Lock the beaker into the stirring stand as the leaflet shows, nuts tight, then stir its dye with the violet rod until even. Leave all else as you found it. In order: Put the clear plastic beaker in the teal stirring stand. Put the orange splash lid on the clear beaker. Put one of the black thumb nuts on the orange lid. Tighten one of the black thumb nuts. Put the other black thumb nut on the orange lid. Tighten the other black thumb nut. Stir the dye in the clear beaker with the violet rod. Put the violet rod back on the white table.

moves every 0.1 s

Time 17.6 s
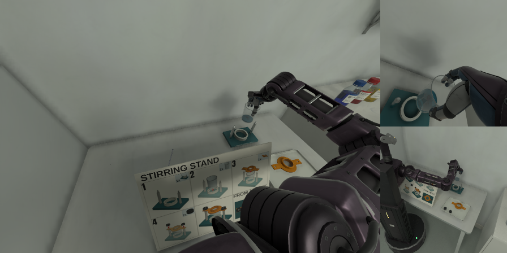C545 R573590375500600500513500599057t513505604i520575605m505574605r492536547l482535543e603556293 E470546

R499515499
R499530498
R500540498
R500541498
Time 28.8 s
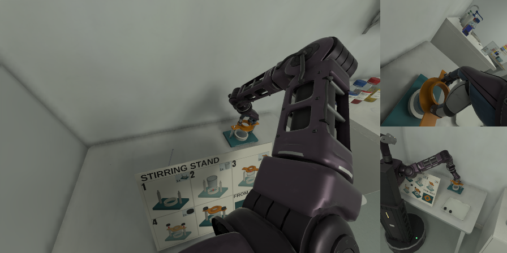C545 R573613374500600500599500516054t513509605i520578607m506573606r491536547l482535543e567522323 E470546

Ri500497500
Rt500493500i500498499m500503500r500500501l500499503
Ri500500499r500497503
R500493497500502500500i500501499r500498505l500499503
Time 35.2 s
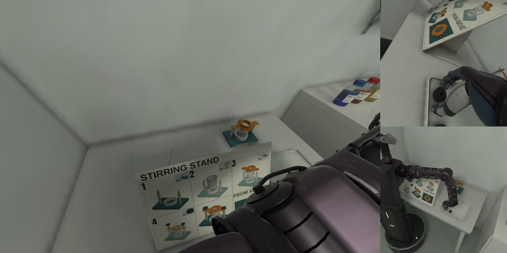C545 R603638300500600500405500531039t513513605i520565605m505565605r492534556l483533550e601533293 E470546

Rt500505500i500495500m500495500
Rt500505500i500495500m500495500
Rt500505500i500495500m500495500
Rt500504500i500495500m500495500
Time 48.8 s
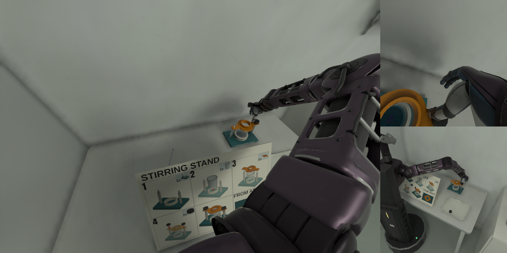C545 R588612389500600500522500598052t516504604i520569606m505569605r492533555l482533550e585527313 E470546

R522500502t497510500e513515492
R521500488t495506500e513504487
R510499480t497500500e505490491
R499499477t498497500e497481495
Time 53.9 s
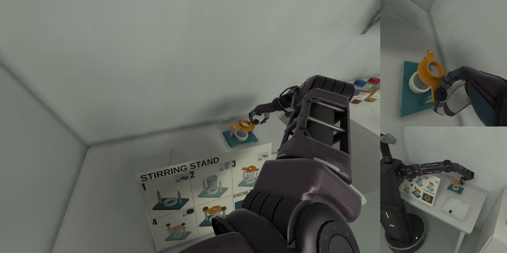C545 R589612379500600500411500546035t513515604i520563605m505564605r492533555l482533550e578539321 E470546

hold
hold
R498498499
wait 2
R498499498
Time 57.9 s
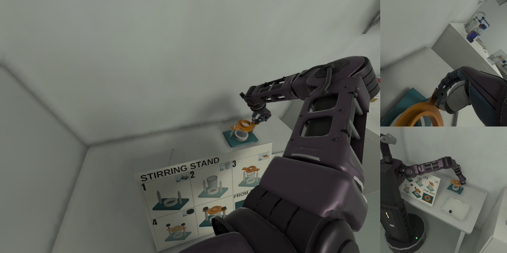C545 R589612379500600500598500519021t510523604i520556605m505557605r491536547l482535543e578529319 E470546

R500499498500541500500t509524492i498489497m500487495e464507526
R498499500500529500500t510521493i498490497m499490496
Rt512517495i498493498m500492497
Rt513513497i498494499m500493498
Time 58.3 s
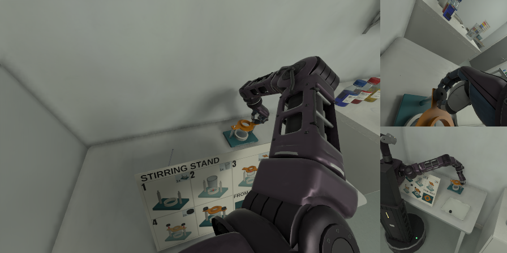C545 R589612379500600500598500479020t506523604i521555605m505556605r491536547l482535543e568531326 E470546

Rt512511498i498495499m500493498
R499499499t511510498i498495499m499494498
R499500499500507500500t510508499i498496499e491502505
R500499499500522500500e476509514
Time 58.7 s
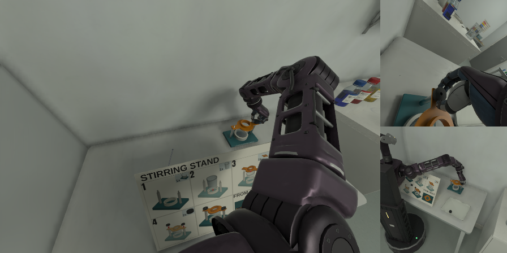C545 R588612379500600500597500476021t507523604i520556605m505556605r491536547l482535543e567531327 E470546

R500499499500529500500t510509498i498495498e472516517
R499499501500520500500t511511497
Ri499494498
Rt513513497i499491498m500495498
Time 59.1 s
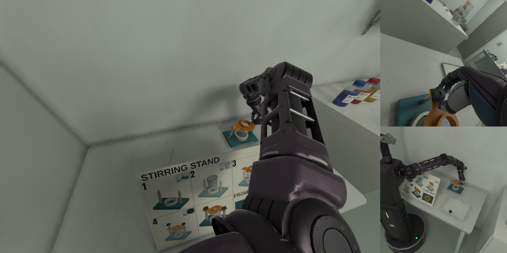C545 R589612378500600499587500451019t506524603i519557605m505554605r491536547l482535543e560535331 E470546

R500499502t515517495i498489497m500493497
Rt511516496i498490498m500494498
Rt506506499i499496499m500498499
Rt500499500i501501500m500501500
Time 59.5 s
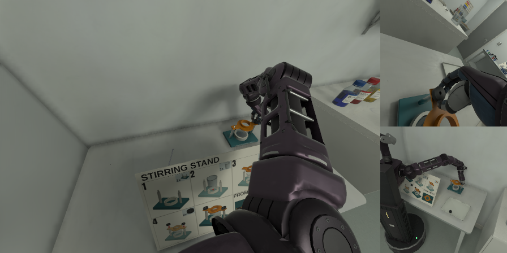C545 R589612378500600499587500451019t506524603i519558605m505554604r491536547l482535543e560535331 E470546

Rt500496500i501503500m500503500
Rt501494500i500505500m500505500
Rt505492501i500507500m500508501r500500501l500499502
Rt506493501i500504500m501508501r501497503l500499503
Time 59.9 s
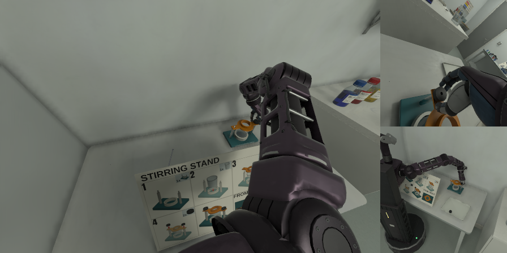C545 R589612379500600500587500451033t508517604i520564605m505561605r491536548l481535544e560536331 E470546

Rt505496501i500501500m501506500r500498505l501498504
R500499498501499500500t503499500m501502500r500499503l500499502
R500494498500488500500m500499500r500500502l501499503
R500489499500474500500t501500500r500500502
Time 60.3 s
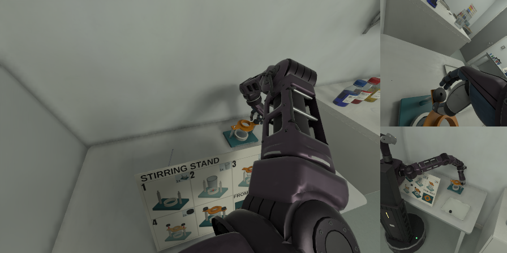C545 R589611379500600500592500461036t512515604i520564605m505564605r492534552l482533548e560533330 E470546

R499485499500466500500
R499485498500464500500r500500502l500500502e513468483
R499485498500463500500r500500502
R499485499500464500500
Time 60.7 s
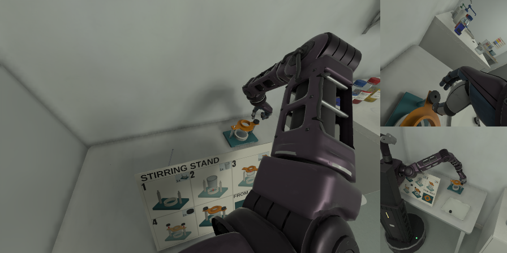C545 R589605379500600500599500511036t512515604i520564605m505564605r492534555l482533550e566520323 E470546

R499490499500475500500
hold
R500499499501498500500
hold
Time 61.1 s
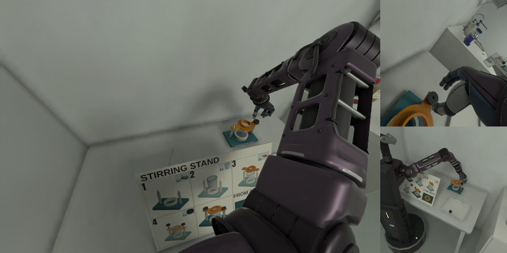C545 R589603379500600500596500527036t512515604i520564605m505564605r492534555l482533550e569516319 E470546

R499499499
R501499500500495500500t501496500i500504500m500504500
R506499501500482500500
R511499501500470500500t500497500e518496485
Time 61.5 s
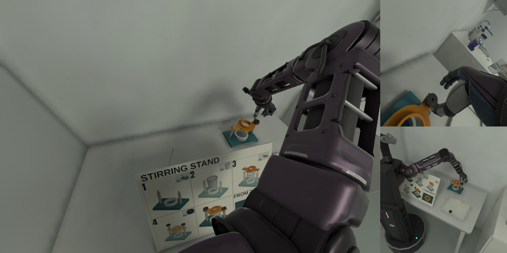C545 R590603379500600500591500542043t513512604i520567605m505567605r492534555l482533550e572515317 E470546

R514500497500464500500e522495481
R513502492500463499500e523496479
R512504485501463500500e524497477
R512506479500463500500
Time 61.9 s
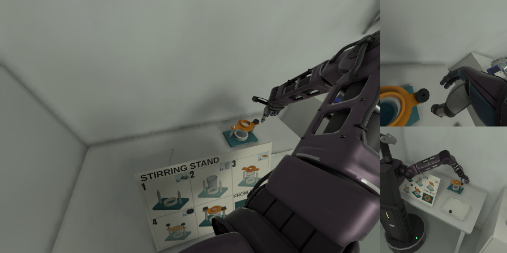C545 R596604376500600500557500582044t513511604i520568605m505568605r492534555l482533550e580513309 E470546

R513507473500464500500
R513508470500464500500
R512509468500464500500
R512510467500464500500
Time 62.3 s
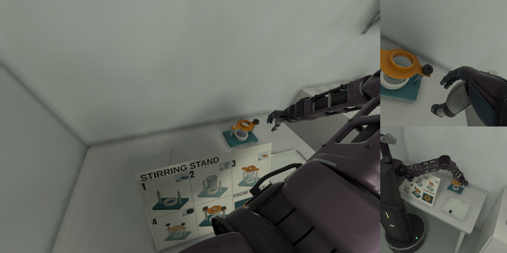C545 R601608364500600500509500600044t512511604i520568605m505568605r492534555l482533550e591514298 E470546

R512510465500464500500
R512511462499464500500
R512511461499464500500
R512511459499463500500
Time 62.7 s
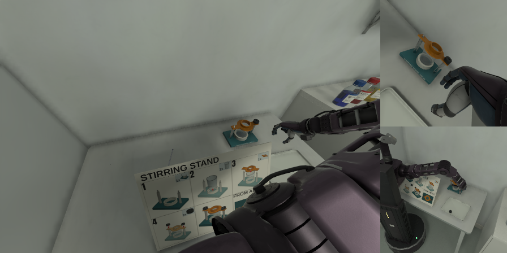C545 R607613348500600500458500591044t512511604i520568605m505568605r492534555l482533550e598519290 E470546

R512512456500463500500
R512512453500464500500
R513514448499464500500
R513514445499464500500
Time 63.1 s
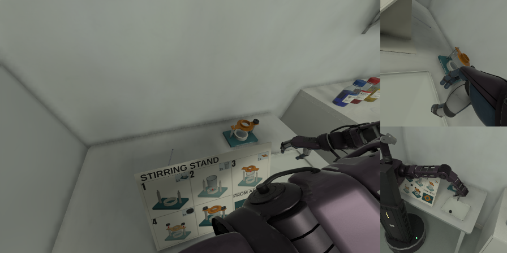C545 R612618328500600501418499558044t512511604i520568605m505568605r492534555l482533550e601524287 E470546

R512515442499465499500
R511515442499466499500
R510514445499470500500
R508511456499477500500
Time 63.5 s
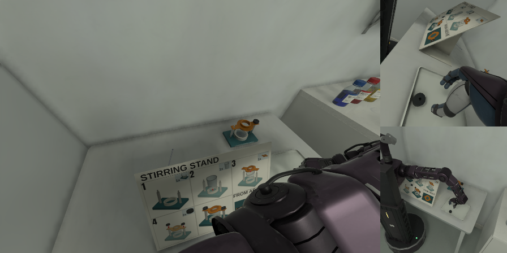C545 R617624305499600500401499516044t512511604i520568605m505568605r492534555l482533550e603529286 E470546

R504505477500488499500
hold
hold
hold
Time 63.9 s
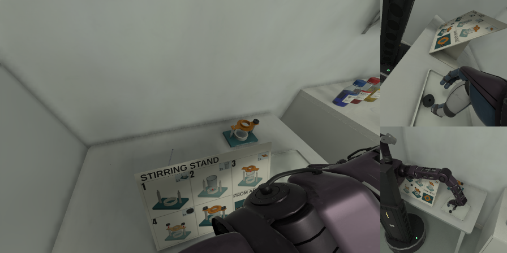C545 R618625302500600501400500509044t512511604i520568605m505568605r492534555l482533550e604530286 E470546

hold
hold
R499500501
hold
R499500501
R499500501
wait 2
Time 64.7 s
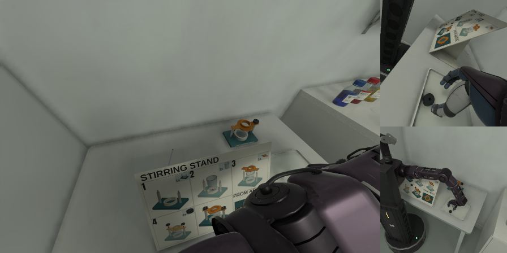C545 R618625302500600500400500509044t512511604i520568605m505568605r492534555l482533550e604530286 E470546

R499513500
R499525500
R499527500
R499521500
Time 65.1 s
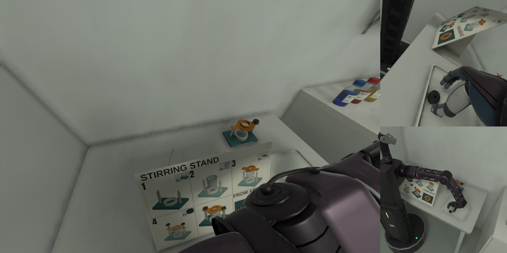C545 R618633302500600500400500510044t512511604i520568605m505568605r492534555l482533550e604537288 E470546

R498515500
R499510500
R499505500
hold
